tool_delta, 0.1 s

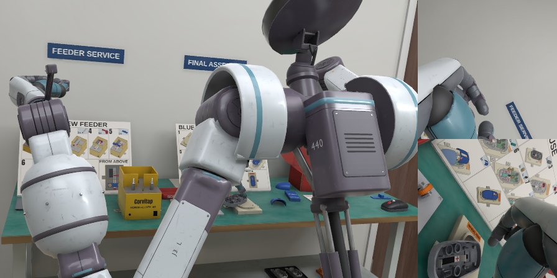R 162 486 1585, 50 84 21, -24 -10 97, 44, tips 21 14 153, 21 102 155, 8 55 93. L -374 95 1056, 21 -17 96, 98 1 -21, 3, tips 24 -41 133, 27 -75 136, 9 -54 93. Base. Camera 563, 2 19 98, 100 -9 0

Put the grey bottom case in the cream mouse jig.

R503500499490500484501t500500500i500500500m500500500 L500500499500500500501t500500500i500500500m500500500 B500500500
